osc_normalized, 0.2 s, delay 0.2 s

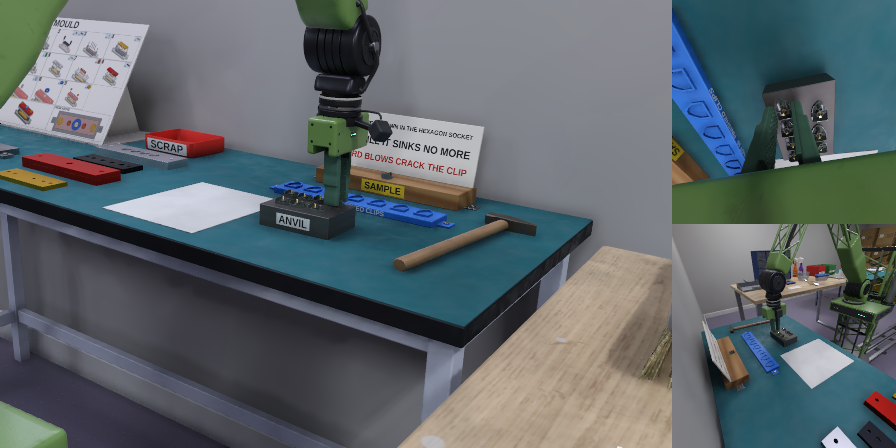R 808 -1 37, 0 0 -100, -100 -3 0, 19. Camera -125 -510 338, 84 46 -30, 49 -87 5

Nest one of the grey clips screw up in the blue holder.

[0.014, -0.016, 0.062, -0.001, -0.001, 0.053, 0.67]
